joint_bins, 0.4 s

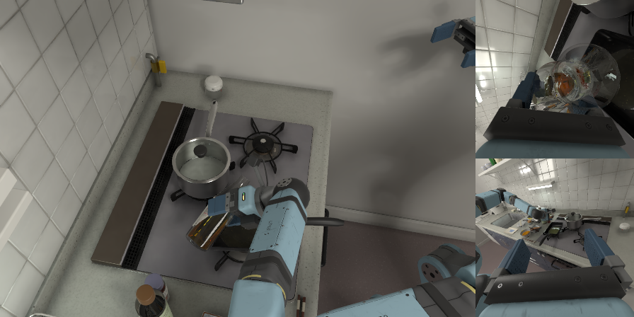R joints 30 22 -17 128 -97 63 -18, 482 -92 412, 21 97 -7, 98 -22 -4, 94. L joints 85 74 -111 122 19 -89 -147, 524 516 181, 54 65 -53, -22 -51 -83, 63. Torso joints 379. Camera 124 743 975, 51 -34 -79, -56 -83 0

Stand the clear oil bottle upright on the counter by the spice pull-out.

128 128 128 128 128 128 128 255 141 95 142 121 166 119 156 144 127
